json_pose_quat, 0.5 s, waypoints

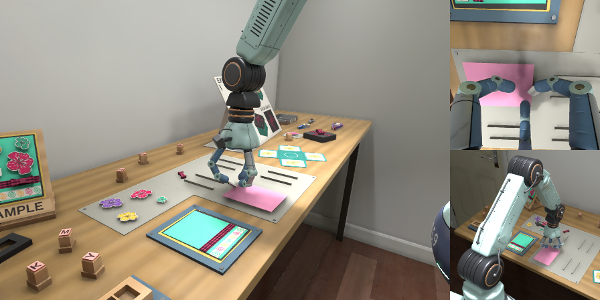R 466 -66 30, 0 9 -100, 79 -61 -5, 36, tips 0 -26 132, 22 12 133, -22 13 133. Base. Camera 247 502 308, 38 -87 -31, -91 -41 2
{"arm": {"position": [0.466, -0.066, 0.030], "rotation": [0.039, -0.896, -0.441, -0.019], "gripper": 0.036, "thumb": [0.000, -0.026, 0.132], "index": [0.022, 0.012, 0.133], "middle": [-0.022, 0.013, 0.133]}, "base": [0.000, 0.000, 0.000]}

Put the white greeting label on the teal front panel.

{"arm": {"position": [0.466, -0.045, 0.030], "rotation": [0.017, -0.798, -0.603, -0.014], "gripper": 0.035, "index": [0.022, 0.012, 0.132]}}
